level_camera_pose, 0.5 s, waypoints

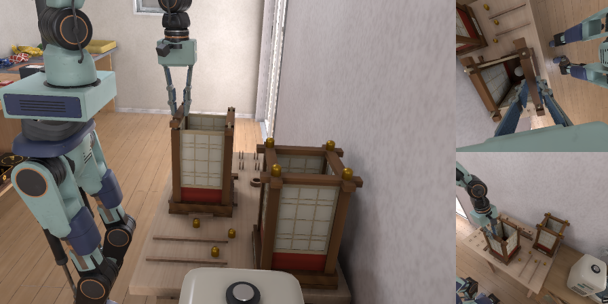R -120 308 968, 3 100 -2, -100 4 5, 21. Base. Camera 601, 2 41 91, 100 -4 0
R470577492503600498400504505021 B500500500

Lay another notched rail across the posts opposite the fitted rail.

R470581492503600499400503505009
